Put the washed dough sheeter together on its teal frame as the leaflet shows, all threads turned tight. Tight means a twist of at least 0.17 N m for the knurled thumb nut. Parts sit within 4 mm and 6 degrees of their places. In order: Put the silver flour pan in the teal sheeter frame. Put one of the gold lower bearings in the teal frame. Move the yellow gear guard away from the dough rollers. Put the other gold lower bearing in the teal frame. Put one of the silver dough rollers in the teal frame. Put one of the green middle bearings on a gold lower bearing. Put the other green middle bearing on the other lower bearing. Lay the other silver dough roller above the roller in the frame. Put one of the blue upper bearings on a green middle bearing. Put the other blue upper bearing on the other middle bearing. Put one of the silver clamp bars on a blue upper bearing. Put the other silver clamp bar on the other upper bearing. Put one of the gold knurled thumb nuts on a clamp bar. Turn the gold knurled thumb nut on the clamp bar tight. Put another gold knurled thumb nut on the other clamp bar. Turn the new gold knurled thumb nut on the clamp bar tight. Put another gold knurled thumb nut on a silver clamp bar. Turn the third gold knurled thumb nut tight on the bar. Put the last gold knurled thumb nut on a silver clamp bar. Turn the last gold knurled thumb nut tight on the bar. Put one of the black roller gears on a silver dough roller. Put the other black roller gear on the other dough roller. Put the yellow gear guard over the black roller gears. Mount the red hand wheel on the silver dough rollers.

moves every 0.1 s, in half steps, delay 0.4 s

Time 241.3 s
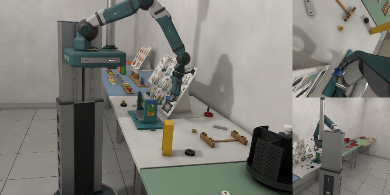C516 R539604630474576559500562421018t516530624i522563625m505563625e495475622

R491494521504466486500
R493494521504466486500
R494494519502466486500
R492494519502466486500
R492494519502466486500
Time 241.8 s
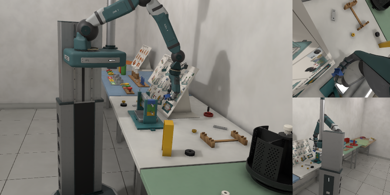C516 R537603637465578553533563429018t516530624i522563625m505563625e493470625

R492492519502468486500
R490494519500468486500
R492492519500466486500
R492492517500466486500
R490492517498466486500
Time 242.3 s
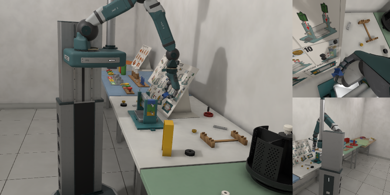C516 R535601642460582542561557446018t516530624i522563625m505563625e490466628

R492492519498466486500
R492490519497468488500
R492490517495468487500
R492490517496466485500
R490490517496466485500
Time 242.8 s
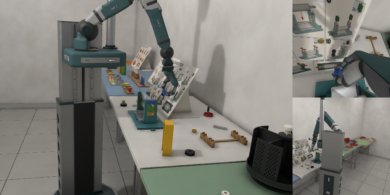C516 R533599646461588527583546469018t516530624i522563625m505563625e486462631

R490490515496468485500
R492490515494468483500
R492490515494468485500
R492488515494468485500
R492486515492468483500
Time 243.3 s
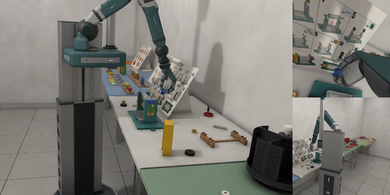C516 R531597649467594511594533495018t516530624i522563625m505563625e483459634

R492486515492468485500
R492486515492468485500
R492486515492470483500
R492486513490470483500
R492484513490470483500
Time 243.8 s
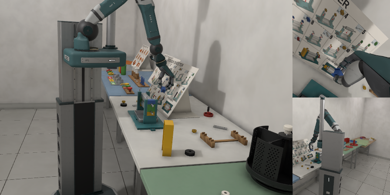C516 R529594653481598496595520523018t516530624i522563625m505563625e479455636

R492484513490470483500
R492484513488470482500
R494482513488470482500
R492480513488472482500
R492482513488474482500
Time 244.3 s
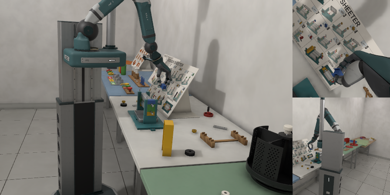C516 R528590656501599483587508549018t516530624i522563625m505563625e475452638

R493482511490476483500
R495486509492480485500
R495490505493486491500
R498494502497492496500
hold
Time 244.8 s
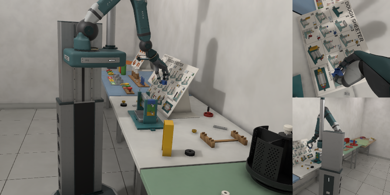C516 R527584659523594475572501569018t516530624i522563625m505563625e471450640

R500500500
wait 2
R500500500500500500500 B504500498
B512500493
B521500488
B529500483
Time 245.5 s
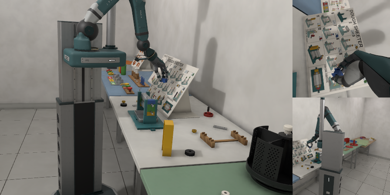C516 R527583659529592474567500574018t516530624i522563625m505563625e470449640

B536499479
B543499475
B550499472
R500500496 B556498469
B561498465
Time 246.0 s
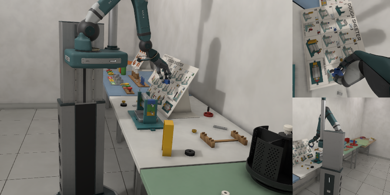C516 R533583646528592473570500571018t516530624i522563625m505563625e475449626

B564498464
R498498500 B567498462
B569498461
B570497460
B570497460
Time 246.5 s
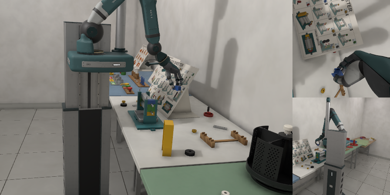C516 R545583604524592469578500562018t516530624i522563625m505563625e486449590

B568497462
B566498464
B562498466
B558498467
B553498470
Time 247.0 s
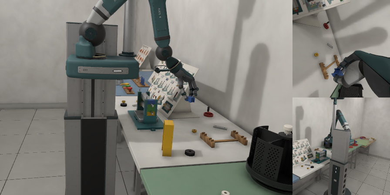C516 R553583549519592466587500550018t516530624i522563625m505563625e493449544

B547499474
B540499478
B532499481
R500500502 B524499486
B516499492
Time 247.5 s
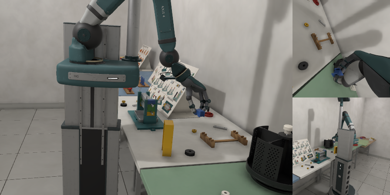C516 R554583503515592464592500538018t516530624i522563625m505563625e493449507

B508500497
B502500502
B500500507
B500500513
B501500521
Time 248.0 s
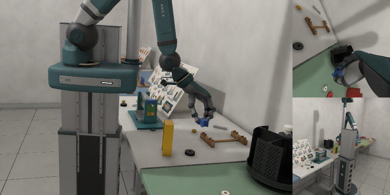C516 R552583483513592463594500533018t516530624i522563625m505563625e493449493

R500500500 B502500529
B503500536
R500498502 B503500542
B503500548
B503500553
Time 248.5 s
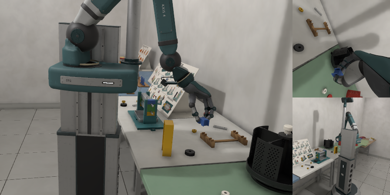C516 R554583488515592464592500538018t516530624i522563625m505563625e494449496

B504500559
R500500502 B505500564
B505500568
B505500572
B505500576
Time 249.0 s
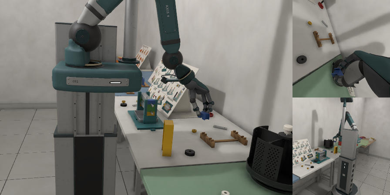C516 R557583507521592467584500554018t516530624i522563625m505563625e497449504

B505500579
B506500581
B506500582
B506500584
B506500584
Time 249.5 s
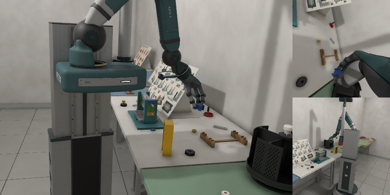C516 R555583536529592474566500575018t516530624i522563625m505563625e498449517

B506500584
B506500584
B505500582
B505500580
B506500577
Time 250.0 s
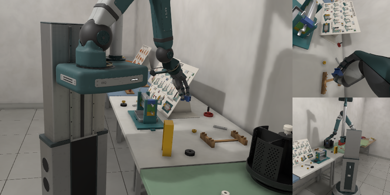C516 R544583567536592484540500592018t516530624i522563625m505563625e495449531

B506500574
B505500571
B504500566
B504500561
B504500556
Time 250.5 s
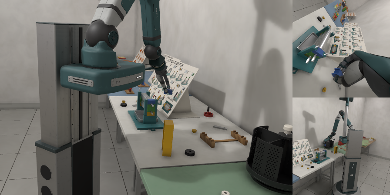C516 R524583592539592496511500599018t516530624i522563625m505563625e488449543

B504500550
R500500498 B504500543
B503500537
B502500531
R500500500 B502500524
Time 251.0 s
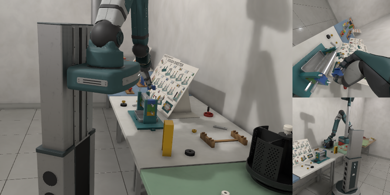C516 R504583607539592505487500599018t516530624i522563625m505563625e481449551

B501500517
R502500498 B501500510
hold
hold
R505502523 B500500500
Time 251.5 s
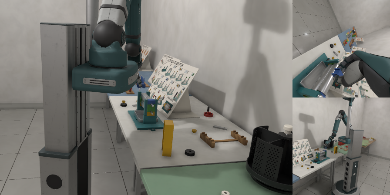C516 R492583613538592510475500597018t516530624i522563625m505563625e477449554

R510506550
R515510572
R520512587502502500500
R519514593
R516514587
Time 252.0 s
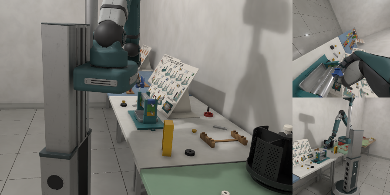C516 R492583616538592510474500597018t516530624i522563625m505563625e477451556

R511518562502500500500
R506524535
R502526514
R500524504
R500520500
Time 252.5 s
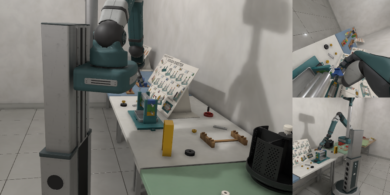C516 R497587639537592510475499597018t516530624i522563625m505563625e479461566

R500514500
R500508500
hold
hold
R498504498
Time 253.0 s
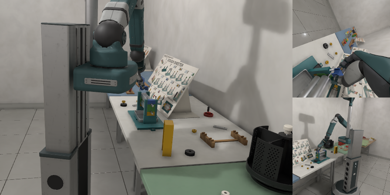C516 R498594642537592511475499597018t516530624i522563625m505563625e480466570

R498508498502498498500
R500508500
R500506500
R500502498
hold
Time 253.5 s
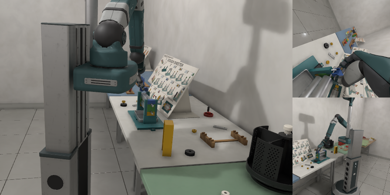C516 R498595642538592512474498597018t516530624i522563625m505563625e480467571

R502500498
R502500500
R500500502
R498500502
hold
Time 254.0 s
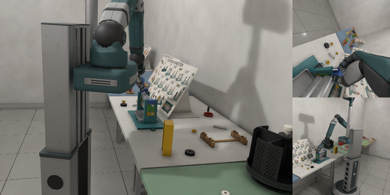C516 R498596642538592512474498597018t516530624i522563625m505563625e481467572

R498500498
R500502498
hold
R500502500
hold
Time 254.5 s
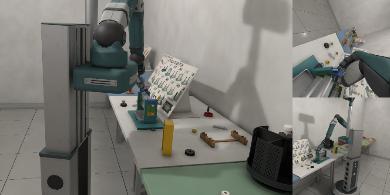C516 R498596642538592512474498597018t516530624i522563625m505563625e480467572

hold
hold
R500504500498498500500
R500508498496498500500
R500508498
R502506500
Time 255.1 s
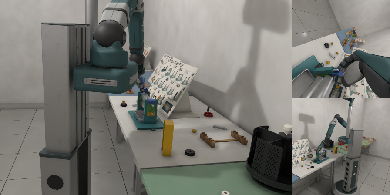C516 R498597642538592512474498597018t516530624i522563625m505563625e480468572

R500504500
Rt501513496i499492497m499496498
R500504498t500504499i500497499m500499499
Rt500499500i500501500m500501500
Rt500497500i500503500m501503500
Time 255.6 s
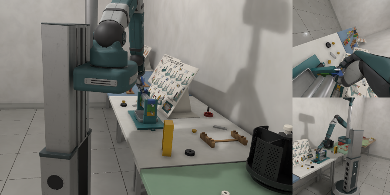C516 R498598642538592511473500596018t516530624i522563625m505563625e481469573

Rt500495500i500504500m500505500
Rt500491500i500507500m500508500
Rt500490500m500506500
Rt499491501m500503500
R500500500t499494501i499501500
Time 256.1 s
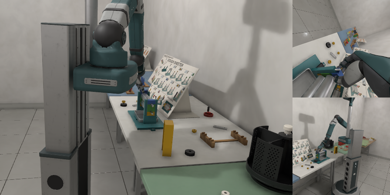C516 R498598642538592511473500596023t516528624i522566625m505567625e481469573

R500486500
R500472500
R500466500t500502500
R498468498t500504500
R500480500
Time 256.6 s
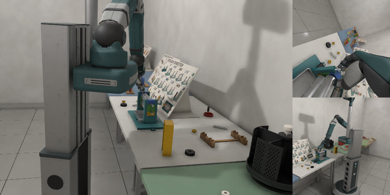C516 R498597642538592510473500596039t515518624i521572625m505572625e481468572

hold
hold
hold
hold
Rt500497500i500505501m500495498
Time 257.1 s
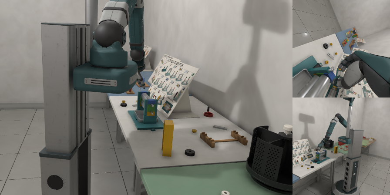C516 R498591642538592511473500596036t515521625i521572625m505572625e480464569

Rt500487501i498516502m500483487
Rt500477501i496523501m501472467
Rt501474499i495526497m501478459
Rt500479497i496518496m501490466
Rm501498485
Rm501499494
Rm500500497
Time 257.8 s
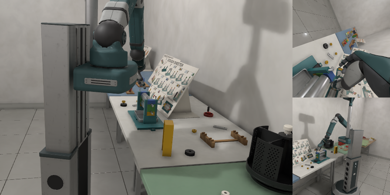C516 R498591642538592511473500596051t515504626i518592627m505548601e480464569

hold
hold
hold
hold
hold
hold
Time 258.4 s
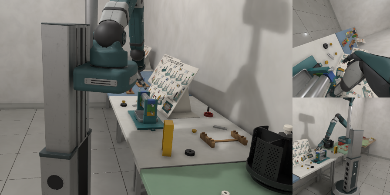C516 R498591642538592511473500596071t515488623i515606624m506543575e480464569

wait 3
R501486506500504504500t500504501i500496501
R502476514501510510500t500508502i500492502
R506478521500518514500t500513503i500486503m500500498
R507486527500522520500t500506501i500494501m500500499
R508490535501526522500t500509501i500491501m500500498
R508494535501526522500t500499500i500499500m500500501
R508494535501528522500t500496499i500504499
R510492537503528523500
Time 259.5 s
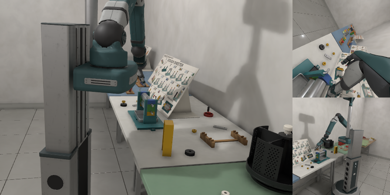C516 R498587647529595507485498599055t515499625i515594626m506543573e480463568

R510494537501528522500
R510494535501528522500
R510492533502526520500
R510492531502524516500
R509494525502518514500
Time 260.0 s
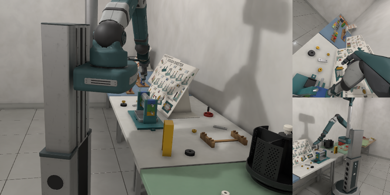C516 R500586657509600503513496599059t515496625i515597625m506543574e482467571

R506496517501514510500
R503496508
hold
hold
R500500500 B499500498
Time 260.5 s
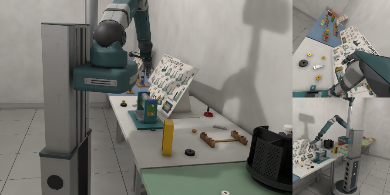C516 R502584664494600503533499594059t515496624i515597625m506543574e483470573

B496500491
B491500481
B485500471
R500498498 B480501462
B476501454
R502500498 B473501447
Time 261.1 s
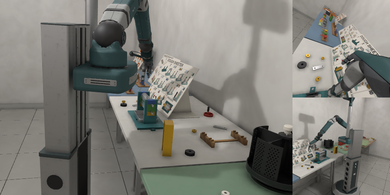C516 R504584664494600503535499594059t515496624i515597625m506543574e483471573

B469502440
B466502432
R500500500 B463502429
R500500500 B462503425
R500500498502502500500 B460503422
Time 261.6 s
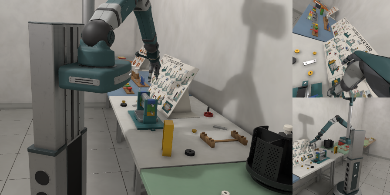C516 R517584655495600504550499587059t515496624i515597625m506543574e482471568

B459503422
R500500500500500500500 B459503421
B460503421
B461503424
B462503427
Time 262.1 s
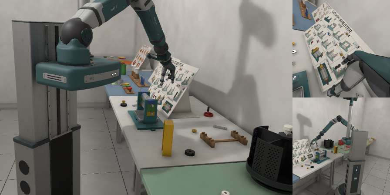C516 R537584635496600506573498568059t515496624i515597625m506543574e478470561

B464503432
B467502438
R500500500 B471502445
B475502451
B479502459
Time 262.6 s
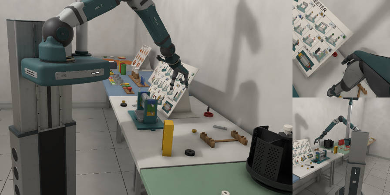C516 R550584609498600507590499544059t515496624i515597625m506543574e472471556

R500498500 B483501469
B488501478
R500500502 B493501486
B496501496
B491501509
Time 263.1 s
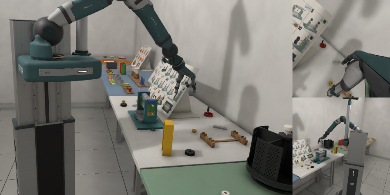C516 R554584592500600507596499526059t515496624i515597625m506543574e468471555

B478500525
R495498507 B464499542
R495498511498498500500 B452498555
B445497563
R498500498 B441497568
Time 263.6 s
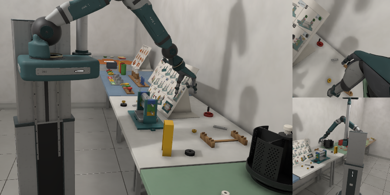C516 R552584593499600508597499525059t515496624i515597625m506543574e465471561

B441496568
R498498500 B444497565
B451497556
B461498544
R503500494 B474499529
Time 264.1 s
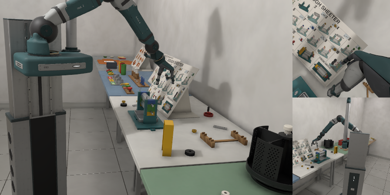C516 R523584650498600507589499545059t515496624i515597625m506543574e443471601

R505500495 B488499513
R505500495
hold
hold
hold
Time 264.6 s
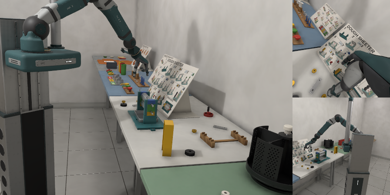C516 R492584689497600506580499559059t515496624i515597625m506543574e426471623

hold
hold
R500520498
R498542500
R498562502
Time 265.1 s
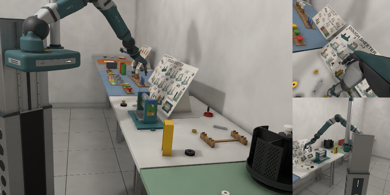C516 R492584688497600506581499559059t515496624i515597625m506543574e426471623

R500576502
R498588500
R498592502
R498586502
R498576500
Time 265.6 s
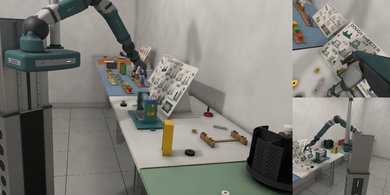C516 R493594688497600506581499559059t515496624i515597625m506543574e429479626

R498560500
R498542500
R498522500
hold
hold
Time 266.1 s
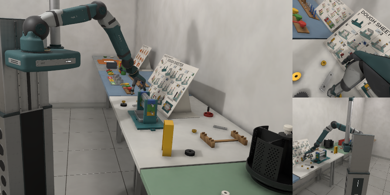C516 R492617689496600506581499559059t515496624i515597625m506543574e434496631

hold
R498518498502502500500
R498538500
R500544500
R500540500t500501500i500498500
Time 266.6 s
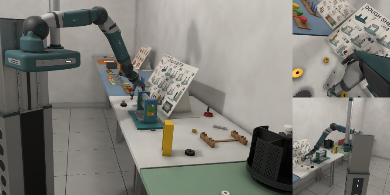C516 R492621689497600506580499559059t515496624i515597625m506543574e434498631

R498532498t500505501i500494501m500500499
R498524498t500501500i500499500m500501500
R500516500t500501500
R502508500m500500501
hold
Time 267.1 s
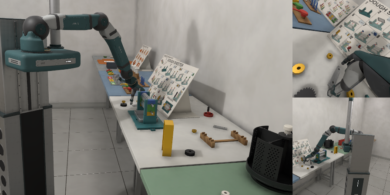C516 R492632689497600507581499559056t515497625i515594625m506543574e435507632

hold
Rt500504500i500495500
hold
Rt500504500i500495500
Rt500505500i500494500
Rt500505500i500494500
